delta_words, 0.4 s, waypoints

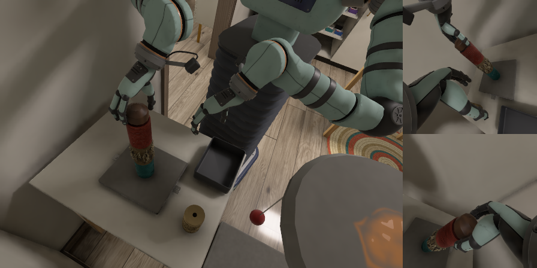R -93 366 322, 2 100 -3, -73 -1 -68, 56, tips 12 5 105, 17 73 106, 3 74 106. L 79 399 337, 0 100 0, 89 0 46, 70, tips 13 2 105, 18 -81 105, 4 -80 105. Base. Camera 672, 12 79 60, 99 -15 0

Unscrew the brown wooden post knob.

R up 1 near 1 tipaway 1 cw 49 close 1t501501500i500500500m500500500 L right 0 tipaway 0 open 1t500500499i500500499m500500499 B500500500
